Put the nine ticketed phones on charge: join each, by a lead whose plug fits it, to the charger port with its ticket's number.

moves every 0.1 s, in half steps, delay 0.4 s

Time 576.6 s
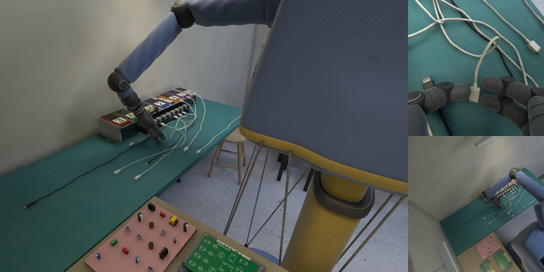C530 R448653506546587516545492411013t500482658i515517660m485517660e478507537

R501496498496502502500t500505500i500495500m500495500
R501496498491504505500
Rt500505500i500495500m500495500
Rt500499500i500495500m500499499
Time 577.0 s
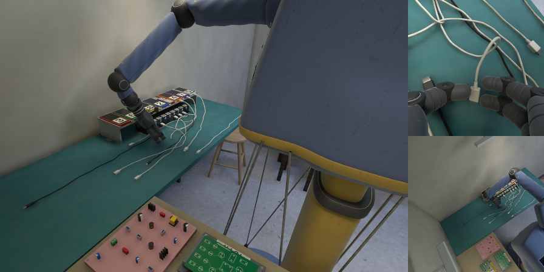C530 R448653506546587516545492411013t500481659i515517660m485517660e478507537

Rt500499499i500495500
Rt500503498i500498499m500496498
Rt500509495i500497497m500493497
Rt500513493i500494495m500490495
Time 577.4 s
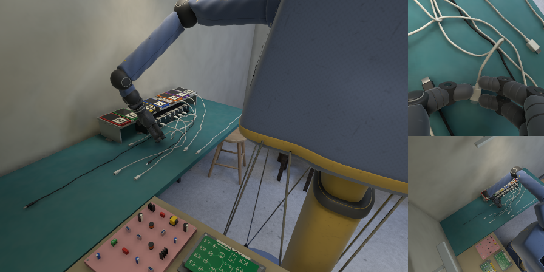C530 R448653506545589511543489410007t500484660i515512660m485515662e481507541

Rt500513492m500488493
Rt500512493i500494497m500486493
hold
hold
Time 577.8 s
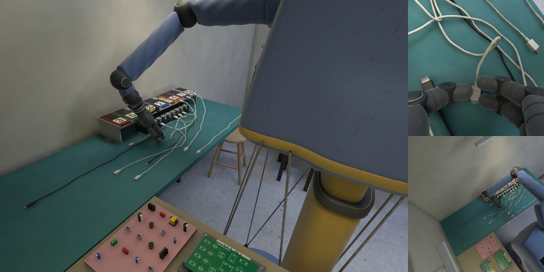C530 R448653506545589511543489410005t500485659i515509659m485515661e481507541

Rm500483490
hold
R500498497t500507497i500498499m500481489
R498496493497496503500
